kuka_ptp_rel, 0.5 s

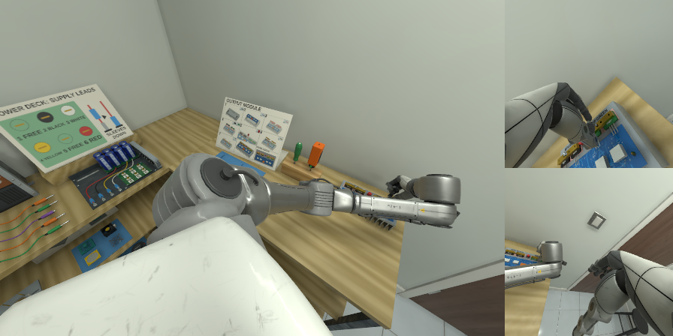R joints 95 49 -59 109 -108 96 -104, 560 -48 405, 0 0 -100, 100 0 0, 104, tips 9 -10 133, 25 112 135, 7 113 135, -11 113 131. L joints 51 13 -38 64 1 -93 58, 777 180 83, -11 25 -96, -90 -43 -1, 0, tips 18 -39 122, 19 -61 124, 6 -47 78, -11 -44 69. Torso joints 758. Base. Head 63 45. Camera 94 72 660, 32 63 -70, 89 -46 0

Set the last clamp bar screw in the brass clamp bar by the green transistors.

L: PTP_REL {A1 -0.22, A2 -0.02, A3 -0.10, A4 -0.42, A5 -0.09, A6 0.58, A7 0.13}
